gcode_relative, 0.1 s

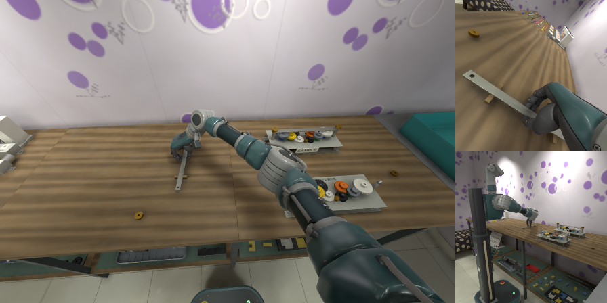R 616 148 23, 0 1 -100, 7 100 1, 14, tips 15 31 124, 24 60 126, 7 60 125, -10 40 60, -21 39 54. Base. Camera 133 -7 589, 66 -5 -75, -7 -100 0

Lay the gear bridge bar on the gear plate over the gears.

G91 G1 X-2.0 Y-6.0 Z8.1 A0.0 B0.1 C-0.5 S0.0
M100 (ring) 0.1 0.9 -2.4
M100 (little) -0.1 1.1 -2.0
